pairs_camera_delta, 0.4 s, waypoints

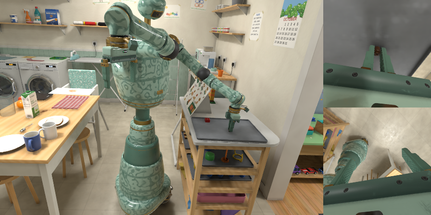R -145 -93 716, -5 93 37, -61 27 -75, 110. L 441 138 1282, -5 92 38, -1 39 -92, 14. Base. Camera 610, 5 -93 -37

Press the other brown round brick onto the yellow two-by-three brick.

L: position x=+3 y=-20 z=-7 rotation rx=+0.0 ry=+0.0 rz=-0.1 grip=-14 | base forward=+0 left=+0 turn_left=+0.0
